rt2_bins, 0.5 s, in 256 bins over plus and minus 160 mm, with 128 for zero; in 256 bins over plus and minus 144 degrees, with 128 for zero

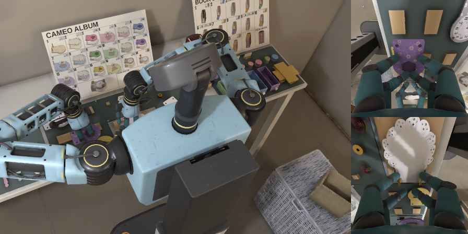R 362 35 53, -1 17 -98, -100 0 1, 37, tips 19 -26 131, 19 27 132, -19 12 127, -19 -13 127. L 359 189 97, 0 -21 -98, 100 -1 0, 37, tips 19 25 131, 19 -29 132, -19 -7 127, -19 7 127. Base. Camera -371 351 1204, 48 -36 -80, -46 -88 12

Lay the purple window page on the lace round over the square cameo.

0 128 128 128 128 128 128 0 128 91 130 128 170 130 128 169 130 128 87 130 128 128 128 128 128 128 204 128 128 128 128 128 128 128 128 128 128 128 128 128 128 128
